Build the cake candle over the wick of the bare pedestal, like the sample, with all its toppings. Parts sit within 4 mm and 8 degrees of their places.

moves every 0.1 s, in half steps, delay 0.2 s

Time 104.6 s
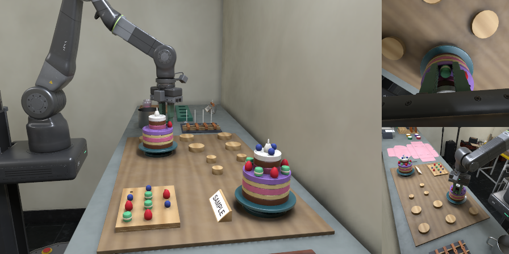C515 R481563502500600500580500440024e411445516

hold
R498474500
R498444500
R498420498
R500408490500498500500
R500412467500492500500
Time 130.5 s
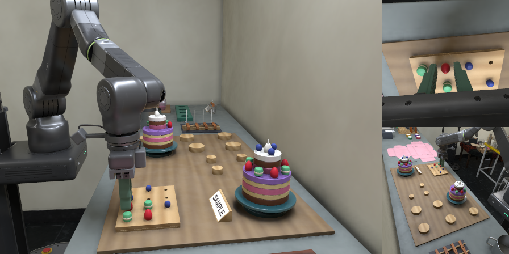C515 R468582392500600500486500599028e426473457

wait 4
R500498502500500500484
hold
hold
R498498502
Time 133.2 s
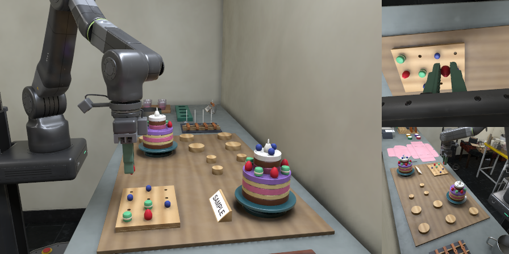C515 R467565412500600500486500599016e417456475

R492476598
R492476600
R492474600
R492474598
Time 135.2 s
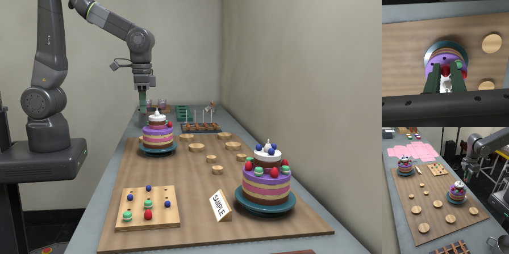C515 R462550491500600500486500599016e390438513

R500500498
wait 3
R498516502
R500534502
R500540500
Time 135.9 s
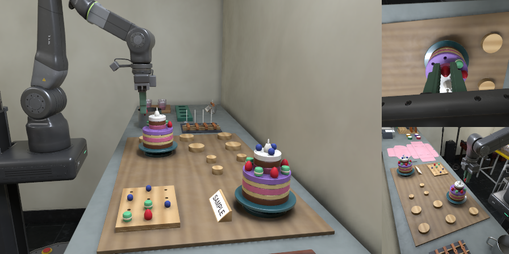C515 R462550491500600500486500599016e391438513

R500538500
R498532500
R498522500
R498516502
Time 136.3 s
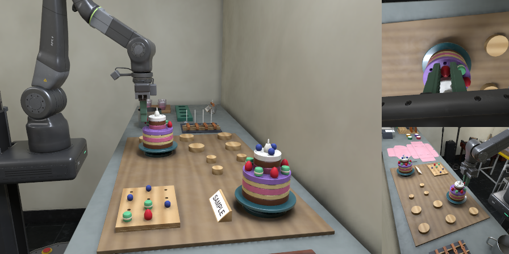C515 R462560491500600500486500599016e397439512

R500514502
hold
R498502500
hold
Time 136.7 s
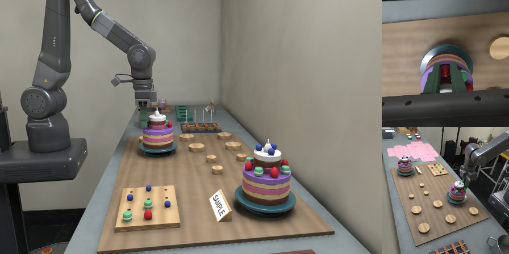C515 R462563491500600500486500599016e399440512

hold
R498502500500500500510
R498502500500500500507
hold
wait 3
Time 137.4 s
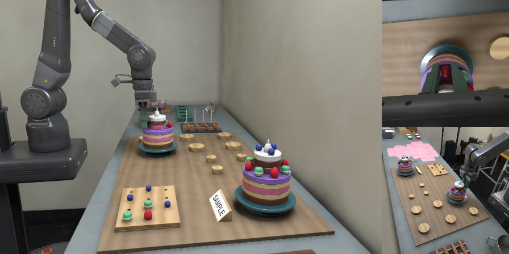C515 R462563491500600500486500599023e399440512

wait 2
R500472500
R501444496
R501430474498494500500
R506432448500488500500
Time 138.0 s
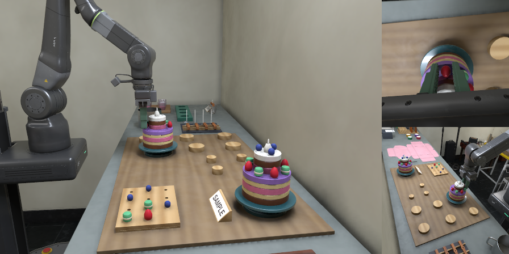C515 R463557491500600500486500599023e395439512

R513458423500482500500
R517488405500478500500
R516510399500476500500
R516520401500476500500
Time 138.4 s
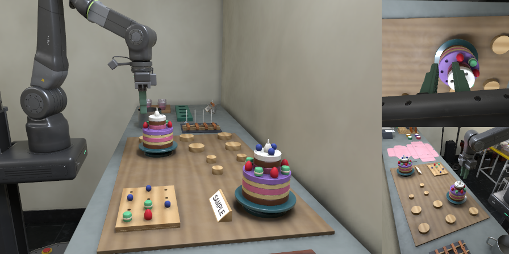C515 R465548478500600500475500597023e395439508

R515524403498478500500
R515526403498478500500
R516526401498478500500
R516524401498478500500
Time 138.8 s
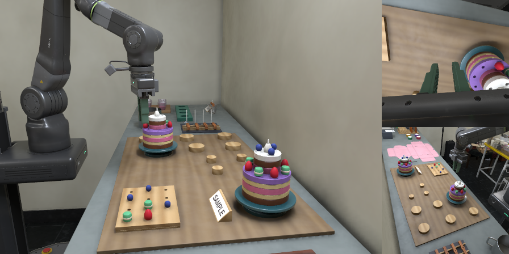C515 R468552456500600501459499591023e406444498

R515524403498476500500
R515524403498476500500
R515524403498478500500
R515524405498478500500
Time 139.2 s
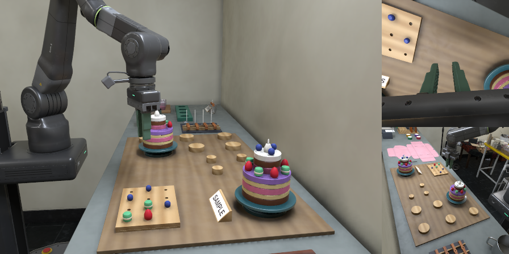C515 R473559431500600500441499581023e416451485

R515524405500478500500
R515526405500478500500
R515530407498478498500
R513534415498480498500
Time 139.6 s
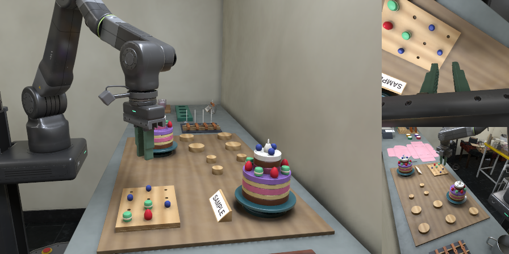C515 R476564411499600501430499571023e424462471

R508534438498486500500
R503532464498492500500
R501518486498496500500
hold
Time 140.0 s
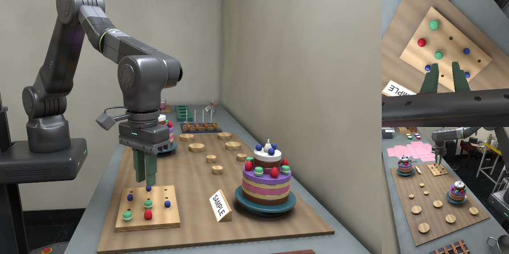C515 R479572394500600500421500561023e429472461

hold
hold
hold
hold
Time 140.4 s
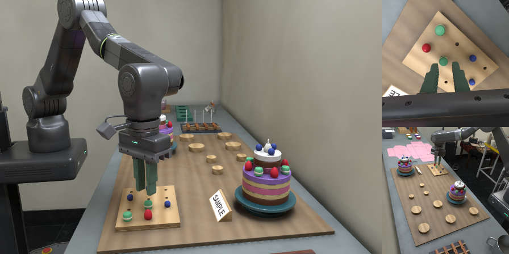C515 R479573394500600500420500560023e429473460

hold
R498496502
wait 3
R500518498500500500506
R501540494
R499544494
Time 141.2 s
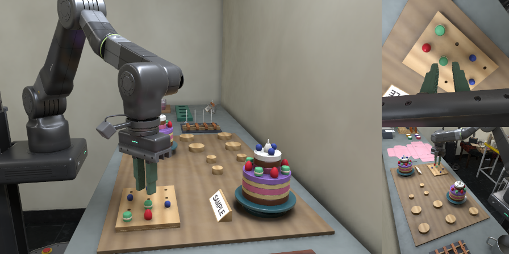C515 R479573394500600500420500560023e429474460

R498534500
R498518502
hold
hold
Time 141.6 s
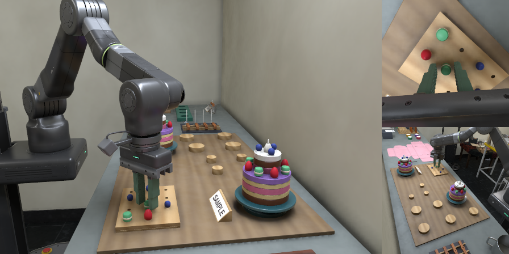C515 R479582393500600500420500560029e432477458

hold
hold
hold
R498498502500500500484
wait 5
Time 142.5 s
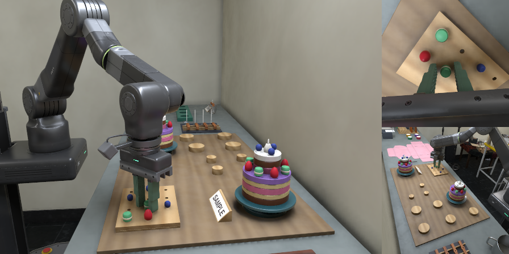C515 R479582393500600500420500560023e432477458

hold
R498498502500500498494
hold
hold
hold
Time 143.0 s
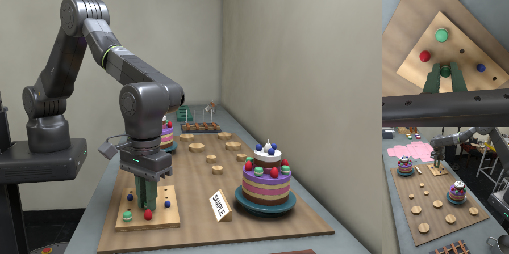C515 R479582393500600500420500560017e431477457

R498474508
R496450518
R491444547
R487452577
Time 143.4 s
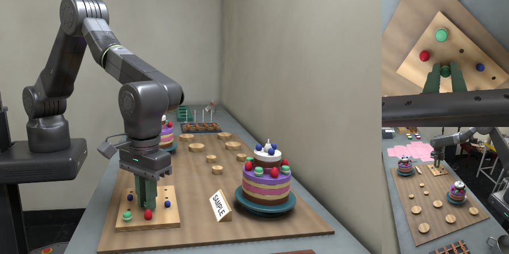C515 R479579393500600500420500560017e430474460

R487460593
R485466597
R484470599
R484472599
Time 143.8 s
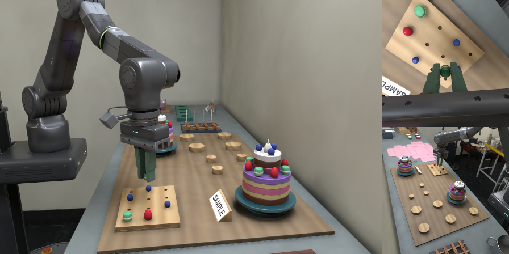C515 R476568413500600500420501561017e424461473

R484474599
R484474599
R484474599
R484474599
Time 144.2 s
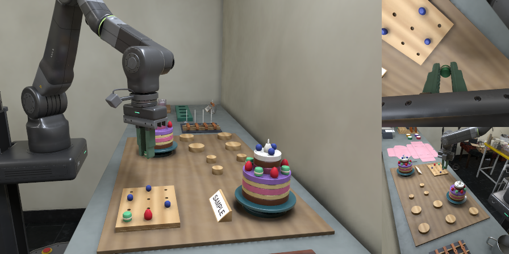C515 R474564432500600500420501561017e417451486

R484474599
R484474599
R484472599
R485472597
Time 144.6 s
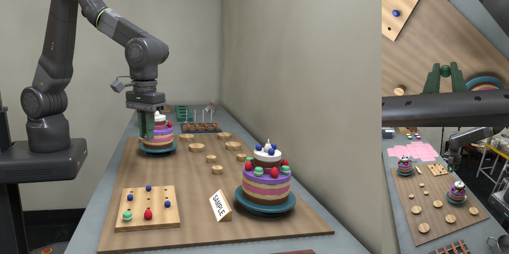C515 R471558454500600500420501560017e408444499

R485474597
R486476591
R489480573
R492486551
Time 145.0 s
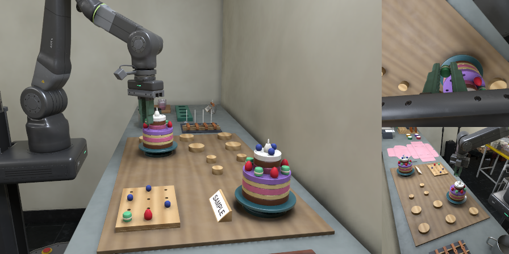C515 R467552477500600500420501561017e398440508

R497494526
R498498508
hold
hold
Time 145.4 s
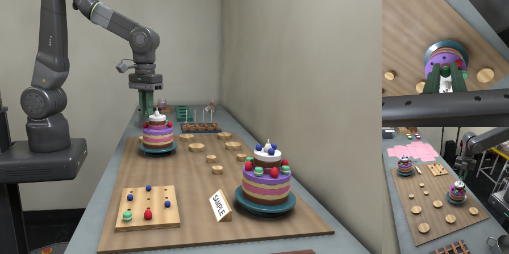C515 R466550484500600500420500560017e395439511

hold
hold
R500500500
hold
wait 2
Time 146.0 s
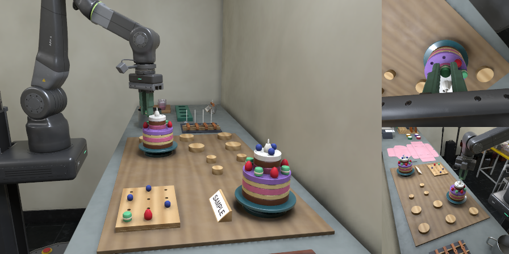C515 R467550484500600500420500560017e395439511

R498516498
R499532496
R501540496
R500540500
R498530502
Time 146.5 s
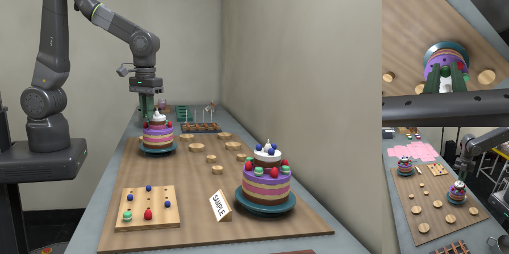C515 R467555484500600500420500560017e399440510

R498520502
R500516500
R500514500
R498508500
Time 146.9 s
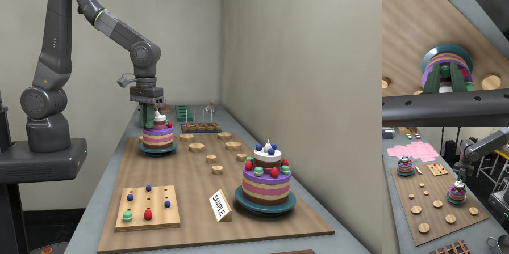C515 R467562483500600500420500560017e403441509

R498502502
hold
hold
R498502502500500502510
R498502502500500502507
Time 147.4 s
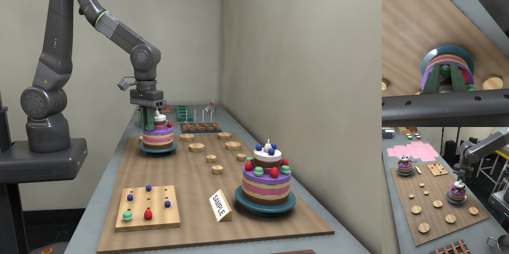C515 R467563483500600500420500560017e403442509

hold
hold
hold
hold
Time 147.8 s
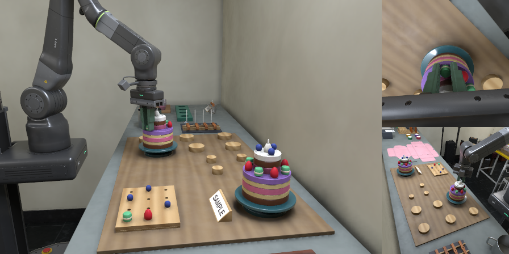C515 R467563483500600500420500561027e404442509

hold
hold
R499470494500498498500
R502448482500496498500
R504458448500488500500
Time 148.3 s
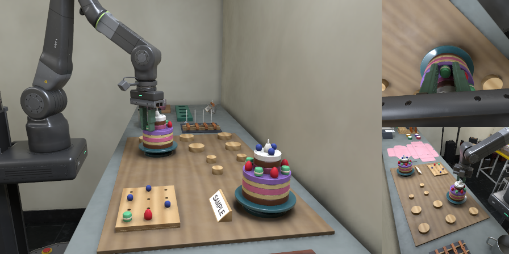C515 R467561483500600500420500560024e402441509

R511482413500480502500
R515502395500476500500
R515514393500476500500
R513518393498476500500
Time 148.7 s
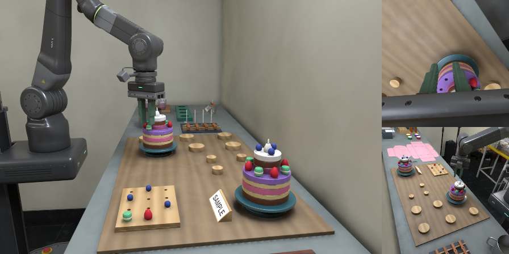C515 R469556466500600501413500549024e404442503

R515520395498476500500
R515522395498478500500
R513522395498478500500
R513520396500476500500
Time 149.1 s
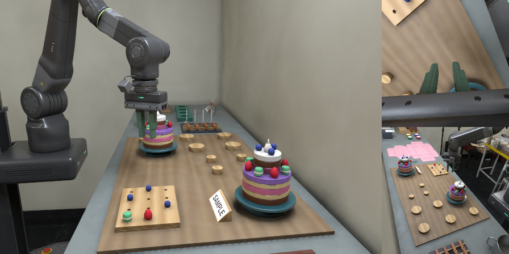C515 R473561439500600500405500530024e414449491

R513520396500476500500
R513522396498476500500
R515520397498476498500
R515520397498476498500
